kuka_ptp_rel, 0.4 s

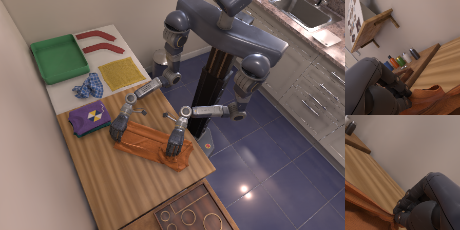R joints 13 1 0 80 72 -34 -79, 554 -186 849, 55 21 -81, 76 28 58, 0, tips 13 43 124, 21 50 125, 2 49 126, -13 47 122, -27 49 109. L joints -19 -8 -26 94 -78 -66 87, 447 85 886, 57 21 -80, -75 -27 -60, 0, tips 15 -41 125, 22 -52 126, 5 -51 126, -13 -47 122, -28 -49 109. Torso joints 657. Base. Camera 846 295 1945, -48 -27 -84, -62 78 10

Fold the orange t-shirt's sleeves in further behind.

R: PTP_REL {A1 0.78, A2 -1.99, A3 0.87, A4 -1.75, A5 11.97, A6 -0.55, A7 -12.32}
L: PTP_REL {A1 -2.24, A2 -1.98, A3 -2.27, A4 -3.46, A5 -6.81, A6 -3.59, A7 8.03}
